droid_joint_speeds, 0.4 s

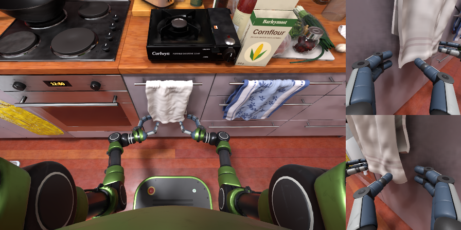R joints 10 -3 70 90 -90 -24, 517 -75 507, 77 64 1, 64 -77 0, 46, tips 0 -32 146, 12 31 147, -12 31 147. L joints 17 -2 68 87 -96 -25, 513 118 503, 77 -64 0, -64 -77 0, 47, tips 0 32 145, 12 -31 147, -12 -32 147. Torso joints 312. Base. Head 0 60. Camera 99 0 1301, 50 0 -87, 0 -100 0

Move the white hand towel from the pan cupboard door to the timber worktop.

[0.00, 0.01, 0.00, 0.00, 0.00, 0.00, 0.63, 0.000, 0.000, 0.000, 0.000, 0.000, 0.000, 0.000, 0.000, 0.000, 0.00, 0.00, 0.00, 0.00, 0.00, 0.00, 0.62, 0.000, 0.000, 0.000, 0.000, 0.000, 0.000, 0.000, 0.000, 0.000, 0.000, 0.000, 0.000, 0.000, 0.00, 0.00]
